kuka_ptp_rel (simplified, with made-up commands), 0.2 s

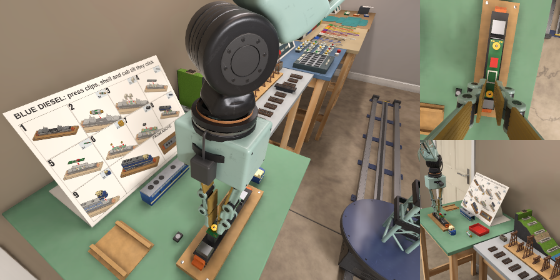R joints 39 60 70 0 49 -39, 790 -610 87, 0 0 -100, 0 100 0, 16. Torso joints 248. Camera 1024 -483 505, -66 -42 -62, -54 84 1

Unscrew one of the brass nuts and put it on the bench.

PTP_REL {A1 -0.38, A2 0.14, A3 -0.34, A4 0.01, A5 0.20, A6 0.37}
